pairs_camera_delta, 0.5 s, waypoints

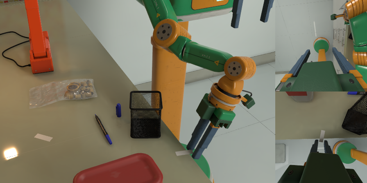R 137 141 786, -36 84 42, -30 -52 80, 20. L 279 -179 805, 0 83 56, -91 23 -33, 80. Camera 563, 0 -83 -56

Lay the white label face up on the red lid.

R: position x=+0 y=+0 z=-1 rotation rx=-0.2 ry=-0.5 rz=-0.5 grip=-8 | L: position x=-1 y=+0 z=+1 rotation rx=-0.1 ry=+0.0 rz=+0.0
